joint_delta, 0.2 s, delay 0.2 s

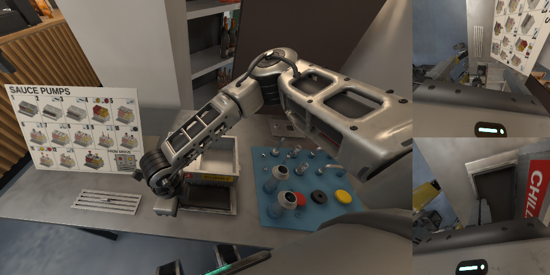R joints 86 5 -117 108 -101 67 39, 285 14 791, -2 -4 -100, 92 -38 0, 2. L joints 142 49 -117 98 -56 100 -78, 399 249 1162, 0 0 -100, 84 -54 0, 110. Torso joints 397. Base. Head -17 49. Camera 114 -24 1267, 63 -19 -75, -29 -96 0

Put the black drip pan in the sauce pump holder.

R494488504479502497492498 L498501499497499500496500 B500500500
